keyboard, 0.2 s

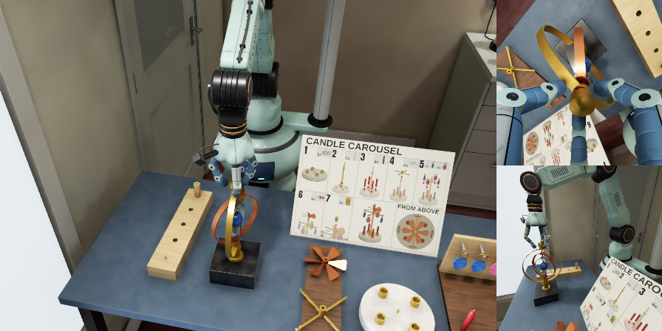R -24 634 762, 2 100 1, -13 -1 99, 37, tips 0 -26 147, 23 14 146, -24 13 146. Base. Camera 1769, 1 60 80, 100 -1 0

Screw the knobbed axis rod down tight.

> r1 w1 q21 z2 index -2 -1 -1
